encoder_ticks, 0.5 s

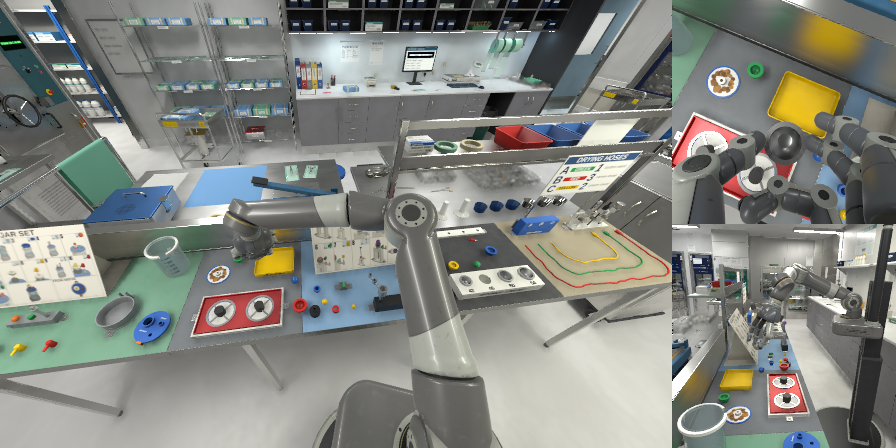R joints -10 64 80 92 -109 80 129, 476 565 213, 31 27 -91, 65 -76 0, 46, tips 0 -34 176, 30 45 178, 0 35 178, -30 -25 119. Torso joints 863. Base. Camera 21 175 838, 71 15 -68, 21 -98 0
1938,2776,2960,3089,813,2958,3521,46,0,-34,176,30,45,178,0,35,178,-30,-25,119,863,0,0,2048

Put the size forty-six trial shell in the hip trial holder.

2143,2728,3024,3310,804,2965,3659,32,0,-25,174,30,44,178,0,21,175,-30,-25,119,864,0,0,2048
